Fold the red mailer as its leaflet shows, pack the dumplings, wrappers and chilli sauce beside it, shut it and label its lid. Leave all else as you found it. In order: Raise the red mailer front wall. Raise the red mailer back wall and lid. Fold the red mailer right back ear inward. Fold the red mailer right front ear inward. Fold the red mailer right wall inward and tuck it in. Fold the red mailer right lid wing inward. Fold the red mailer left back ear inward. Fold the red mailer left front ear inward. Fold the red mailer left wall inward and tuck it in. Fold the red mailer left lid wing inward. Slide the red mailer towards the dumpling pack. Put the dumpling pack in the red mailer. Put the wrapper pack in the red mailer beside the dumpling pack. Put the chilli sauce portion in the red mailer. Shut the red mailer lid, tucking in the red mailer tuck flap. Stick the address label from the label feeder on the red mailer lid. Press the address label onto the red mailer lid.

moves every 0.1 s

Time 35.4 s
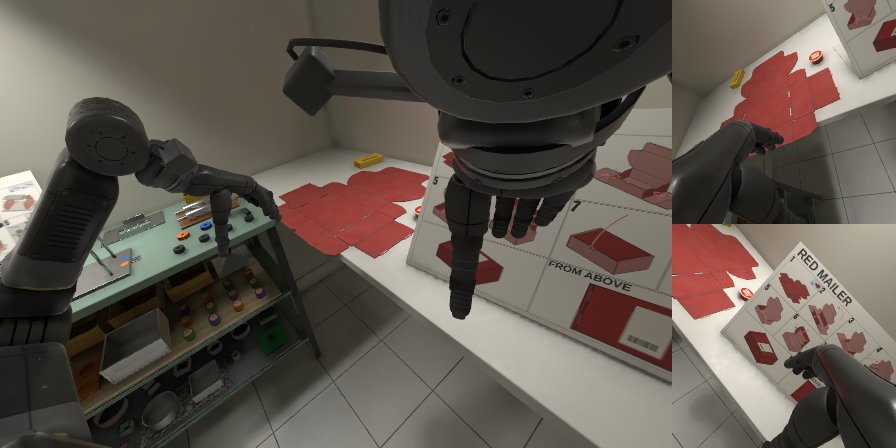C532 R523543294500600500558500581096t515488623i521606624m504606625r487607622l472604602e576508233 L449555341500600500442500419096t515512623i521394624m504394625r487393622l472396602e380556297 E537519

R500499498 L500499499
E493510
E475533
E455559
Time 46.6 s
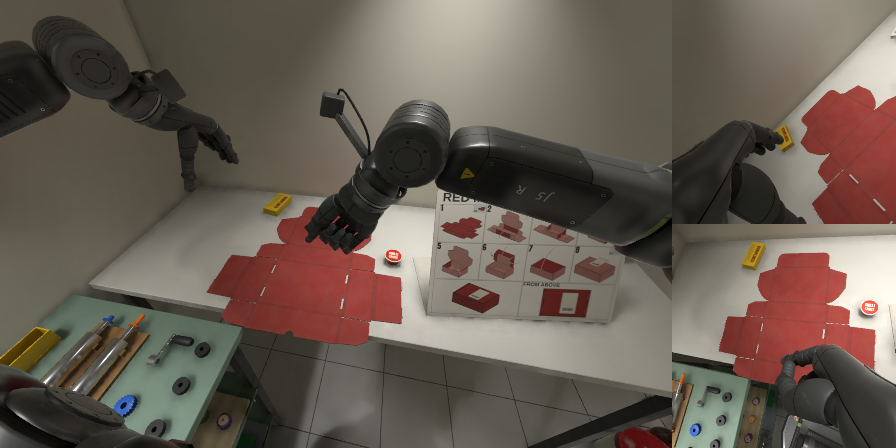C541 R481571317424556467516565575000t532578595i528606624m505540564r490537559l478538555e585542280 L436559359500600500462500407096t515512623i521394624m504394625r487393622l472396602e375530280 E522538

R458500472464513542500e506559502
R464493474459515542500e505562498
R472486479454516542500e502564494
R481482487450517542500e500565489
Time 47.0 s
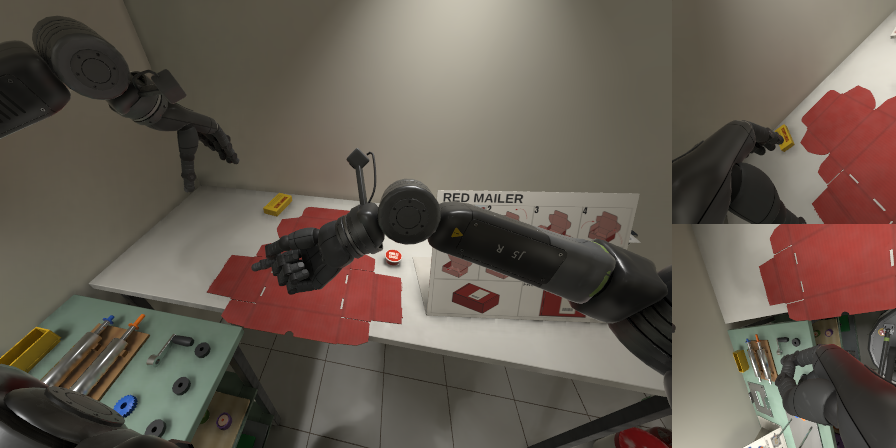C541 R466567307405489472480593531000t532578595i528606624m505540564r490537559l478538555e587565280 L436559359500600500462500407096t515512623i521394624m504394625r487393622l472396602e375530280 E522538

R490482496446517541500e498566484
R499485504443516540500e496566479
R508492511441515539500
R516501517439515538500
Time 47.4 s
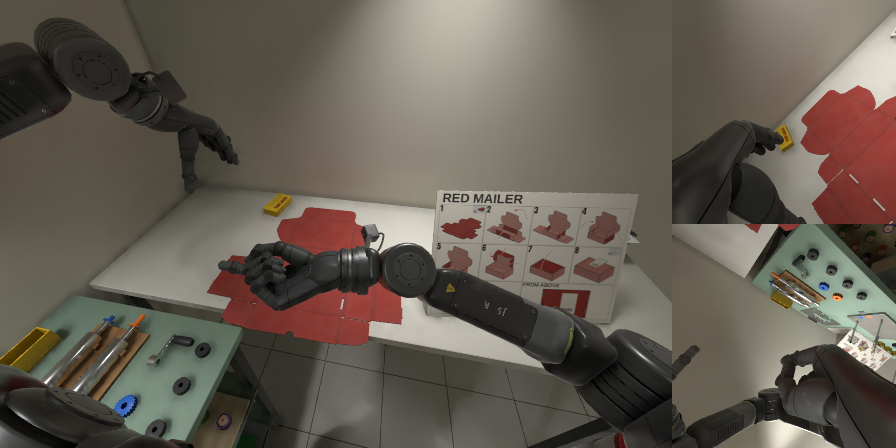C541 R465560310425438522434572476000t532578595i528606624m505540564r490537559l478538555e586590273 L436559359500600500462500407096t515512623i521394624m504394625r487393622l472396602e375530281 E522538

R522511521438514538500
R526522521439513536500
R528535519439512536500
R527545515441511535500e485548456
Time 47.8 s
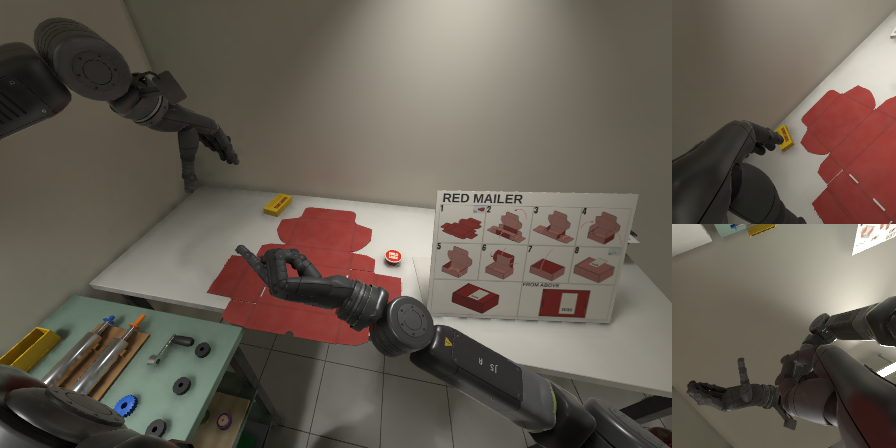C541 R475569321463455581409500459000t532578595i528606624m505540564r490537559l478538555e583611259 L436559359500600500462500407096t515512623i521394624m504394625r487393622l472396602e375530281 E522538

R526553509443511533500e484543456
R523558501446511531500e485535457
R520562494447510529500e485531455
R516561486452510527500e485526457
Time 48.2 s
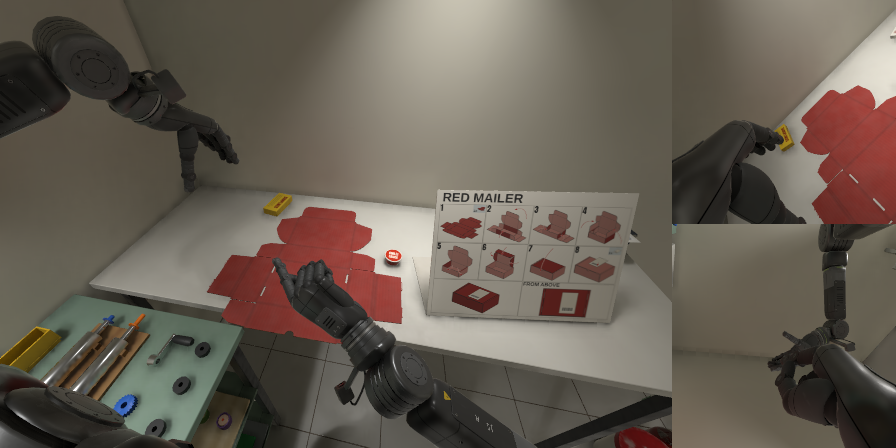C541 R485593323483514598418443495000t532578595i528606624m505540564r490537559l478538555e577625242 L436559359500600500462500407096t515512623i521394624m504394625r487393622l472396602e375530281 E522538

R512560480455510525500e485522458
R509556476458510522500e486518461
R506550473462509519500e486513465
R504544471466509516500e488511468
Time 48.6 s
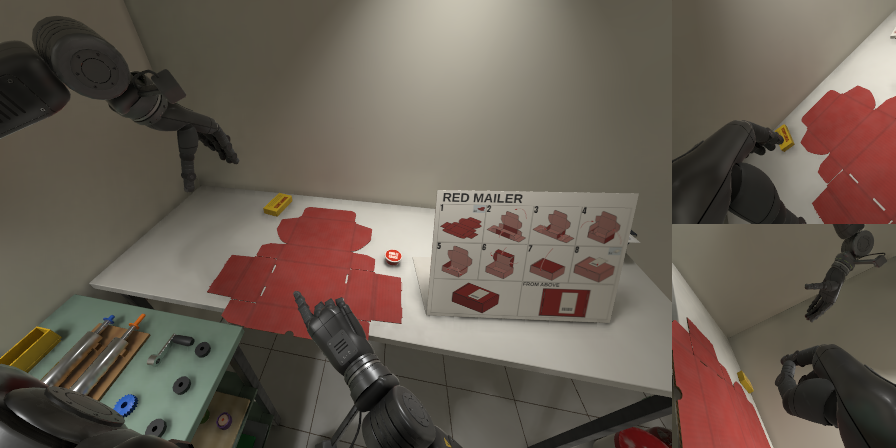C541 R488617314483561577441431542000t532578595i528606624m505540564r490537559l478538555e572632226 L436559359500600500462500407096t515512623i521394624m504394625r487393622l472396602e375530281 E522538

R503537472471508513500e489508473
R502530475475507511500e491506477
R501524478480505509500e493504481
R501517483485504507500e494503486
